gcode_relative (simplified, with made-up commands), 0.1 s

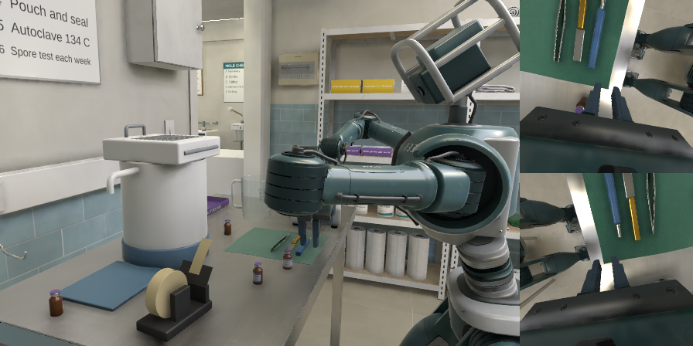R 336 -98 55, 0 20 -98, 100 0 0, 20. L 335 99 58, 0 -21 -98, -100 0 0, 20. Base. Camera 126 971 379, 36 -92 -17, -93 -36 1

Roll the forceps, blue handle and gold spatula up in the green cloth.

T1 G91 G1 X0.7 Y0.1 Z-5.6
T2 G91 G1 X0.3 Y-1.0 Z-5.5
